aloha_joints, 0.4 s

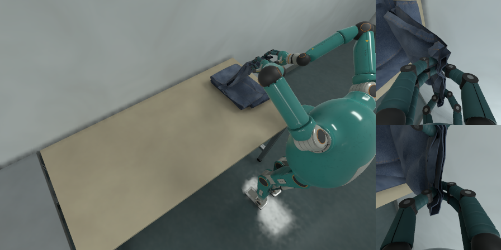R joints 132 63 -119 124 34 -56 113, 575 -131 310, 88 11 -46, 46 3 89, 0, tips 0 -9 146, 12 7 147, -12 7 147. L joints 133 42 -114 112 -141 53 114, 578 -20 307, 85 -25 -46, 44 -13 89, 1, tips 0 11 147, 12 -8 148, -12 -6 148. Torso joints 473. Base. Camera -20 960 1195, 43 -35 -83, -59 -81 3
[2.329, 0.733, -1.998, 1.958, -2.460, 0.918, 1.998, 0.01, 0.000, 0.011, 0.147, 0.012, -0.008, 0.148, -0.012, -0.006, 0.148, 2.300, 1.106, -2.068, 2.171, 0.601, -0.970, 1.965, 0.00, 0.000, -0.009, 0.146, 0.012, 0.007, 0.147, -0.012, 0.007, 0.147, 0.473, 0.000, 0.000, 0.000]

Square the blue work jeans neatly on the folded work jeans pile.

[2.298, 0.707, -2.003, 2.064, -2.510, 1.006, 2.090, 0.00, 0.000, -0.023, 0.125, 0.012, 0.019, 0.133, -0.012, 0.020, 0.132, 2.256, 1.105, -2.080, 2.285, 0.539, -1.055, 2.049, 0.00, 0.000, 0.023, 0.125, 0.012, -0.019, 0.132, -0.012, -0.018, 0.132, 0.472, 0.000, 0.000, 0.000]
